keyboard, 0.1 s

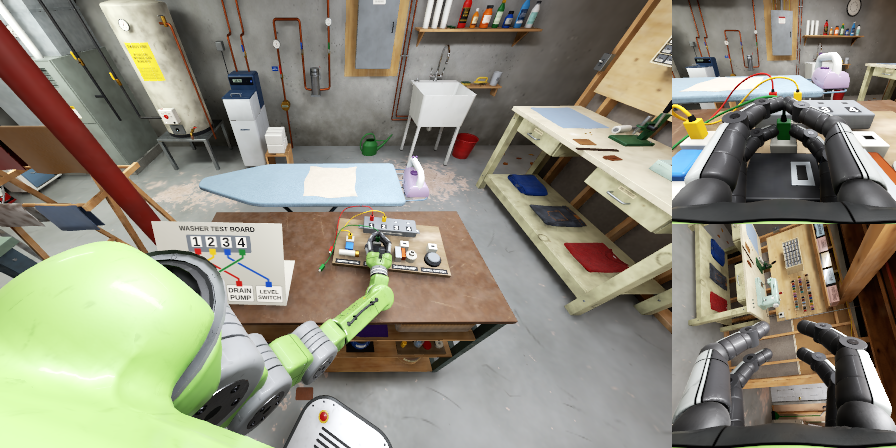R 733 207 143, 80 11 59, 21 -97 -11, 30, tips 18 -23 147, 18 23 147, -18 23 147, -18 -23 147. L 169 687 588, 12 -2 99, 99 3 -11, 0, tips 19 4 146, 18 -5 147, -18 -13 145, -18 13 146. Base. Head 29 46. Camera 774, 0 72 69, 100 0 0

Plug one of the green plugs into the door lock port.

L> thumb 0 11 7 index 0 -13 11 middle 0 -11 9 ring 0 11 9
